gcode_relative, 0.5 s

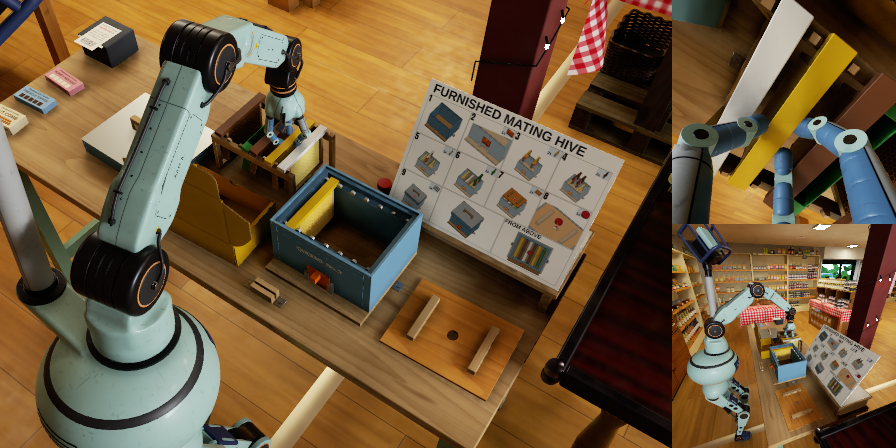R 550 166 133, 1 -1 -100, -14 99 -1, 28, tips 0 -24 146, 14 11 148, -21 11 146. Base. Camera -295 -681 1284, 48 40 -78, 64 -77 0

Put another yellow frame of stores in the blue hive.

G91 G1 X0.0 Y0.0 Z0.0 A0.0 B0.0 C0.0 S10.7
M100 (index) -6.3 -3.6 -0.1
